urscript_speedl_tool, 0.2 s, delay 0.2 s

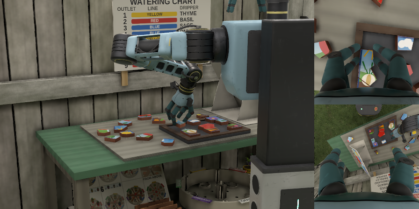R 346 41 1771, 0 100 0, -99 0 -14, 112, tips 19 -66 131, 19 66 131, -19 66 131, -19 -66 131. L 76 473 1745, -23 92 33, 83 0 56, 27, tips 19 22 131, 19 -22 131, -19 -24 132, -19 24 132. Base. Camera 545, 0 23 97, 100 1 0

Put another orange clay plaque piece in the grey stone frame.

speedl(in_tool([0.000, 0.000, 0.000, 0.00, 0.00, 0.00]), a=5) # right
rq_move(0) # right
set_thumb([0.000, 0.000, 0.000]) # right
set_index([0.000, 0.000, 0.000]) # right
set_middle([0.000, 0.000, 0.000]) # right
set_ring([0.000, 0.000, 0.000]) # right
speedl(in_tool([0.000, 0.000, 0.000, 0.00, 0.00, 0.00]), a=5) # left
rq_move(193) # left
set_thumb([0.000, 0.000, 0.000]) # left
set_index([0.000, 0.000, 0.000]) # left
set_middle([0.000, 0.003, -0.006]) # left
set_ring([0.000, 0.000, 0.000]) # left
set_base([0.000, 0.000, 0.00])
